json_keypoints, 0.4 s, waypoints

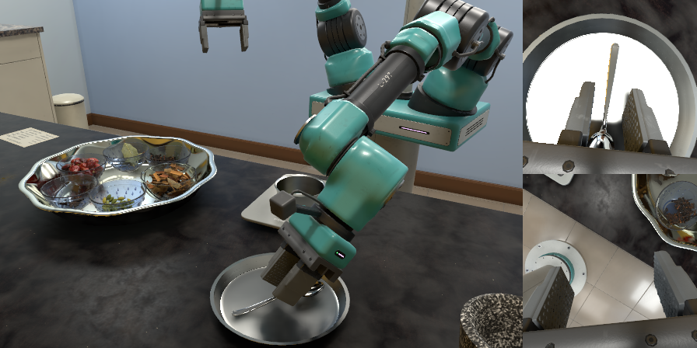R 585 -178 275, 25 34 -91, 81 -58 0, 80. L 932 268 33, 60 -30 -74, -44 -90 0, 30. Camera 1319 566 419, -69 -60 -41, -65 76 0
{"right": {"points": [555.6, -219.0, 383.4, 544.5, -149.0, 274.5, 625.8, -207.0, 274.7]}, "left": {"points": [860.2, 304.0, 122.1, 921.1, 245.6, 33.2, 943.4, 290.7, 33.0]}}

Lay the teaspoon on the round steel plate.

{"right": {"points": [555.9, -218.9, 383.7, 544.6, -149.0, 274.7, 626.0, -206.8, 274.9]}, "left": {"points": [847.4, 310.4, 165.6, 907.5, 251.0, 76.5, 930.9, 298.1, 76.4]}}
